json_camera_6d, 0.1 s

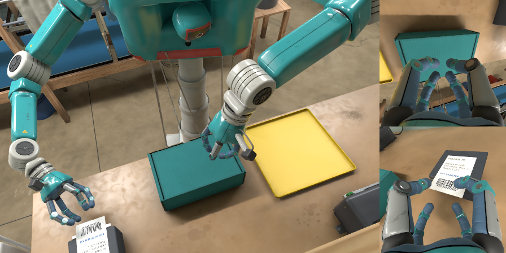R -282 222 675, 72 69 -6, -54 62 57, 52, tips 0 -33 123, 32 0 123, 0 32 123, -33 0 123. L 64 61 638, -23 66 72, -42 60 -68, 20, tips 0 17 123, 16 0 123, 0 -16 123, -15 0 123. Base. Camera 753, -7 -59 -80
{"right": {"position": [-0.282, 0.222, 0.675], "rotation": [-0.425, 0.378, -0.822, -0.544, 0.619, 0.566], "gripper": 0.052, "thumb": [0.000, -0.033, 0.123], "index": [0.032, 0.000, 0.123], "middle": [0.000, 0.032, 0.123], "ring": [-0.033, 0.000, 0.123]}, "left": {"position": [0.064, 0.061, 0.638], "rotation": [0.876, 0.462, -0.137, -0.422, 0.597, -0.683], "gripper": 0.020, "thumb": [0.000, 0.017, 0.123], "index": [0.016, 0.000, 0.123], "middle": [0.000, -0.016, 0.123], "ring": [-0.015, 0.000, 0.123]}, "base": [0.000, 0.000, 0.000]}

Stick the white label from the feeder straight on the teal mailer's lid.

{"right": {"position": [-0.270, 0.237, 0.682], "rotation": [-0.425, 0.379, -0.822, -0.545, 0.618, 0.566], "gripper": 0.053, "thumb": [0.000, -0.033, 0.123], "index": [0.033, 0.000, 0.123], "middle": [0.000, 0.033, 0.123], "ring": [-0.032, 0.000, 0.123]}, "left": {"position": [0.064, 0.061, 0.638], "rotation": [0.876, 0.462, -0.137, -0.422, 0.597, -0.683], "gripper": 0.022, "thumb": [0.000, 0.017, 0.123], "index": [0.018, 0.000, 0.123], "middle": [0.000, -0.018, 0.123], "ring": [-0.017, 0.000, 0.123]}, "base": [0.000, 0.000, 0.000]}
